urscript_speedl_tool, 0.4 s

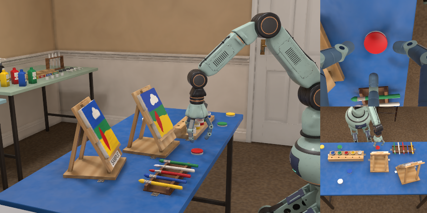R 147 534 1531, 0 100 0, 52 1 -85, 68, tips 0 -42 147, 36 21 147, -36 21 147. Base. Camera 608, 0 25 97, 100 1 0

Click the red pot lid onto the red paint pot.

speedl(in_tool([0.002, 0.002, 0.018, -0.01, 0.00, 0.00]), a=5)
rq_move(134)
set_thumb([0.000, 0.000, 0.000])
set_index([0.000, 0.000, 0.000])
set_middle([0.000, 0.000, 0.000])
set_base([0.000, 0.000, 0.000])
